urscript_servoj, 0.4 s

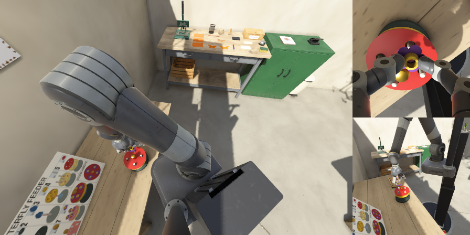R joints -51 28 -12 130 5 28 111, 370 249 175, 0 -2 -100, 2 -100 2, 17, tips 0 -21 176, 30 94 177, 0 19 177, -30 102 174. Torso joints 868. Base. Camera -1 120 943, 46 -28 -85, -52 -85 0
servoj([-0.8856, 0.4890, -0.2151, 2.2664, 0.0811, 0.4850, 1.9329])
rq_move(226)
set_thumb([0.000, -0.021, 0.176])
set_index([0.030, 0.094, 0.177])
set_middle([0.000, 0.019, 0.177])
set_ring([-0.030, 0.102, 0.174])
set_torso([0.868])
set_base([0.000, 0.000, 0.0000])

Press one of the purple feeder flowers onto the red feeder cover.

servoj([-0.8832, 0.5950, -0.1937, 2.2450, 0.1100, 0.3957, 1.9343])
rq_move(252)
set_thumb([0.000, -0.011, 0.172])
set_middle([0.000, 0.003, 0.171])
set_ring([-0.030, 0.107, 0.171])
set_base([0.000, 0.000, -0.0006])
